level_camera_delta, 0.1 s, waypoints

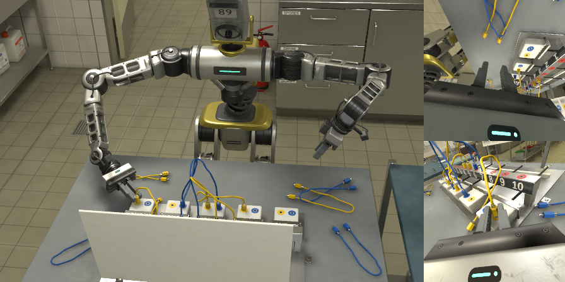R -297 1170 1371, 64 28 -71, -74 0 -67, 15. L 309 1036 1412, -45 88 15, -33 0 -94, 28. Base. Camera 1240, -2 57 82, 100 4 0

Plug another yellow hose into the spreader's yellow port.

R500509500501500501485 L500500499500501500500 B499500500
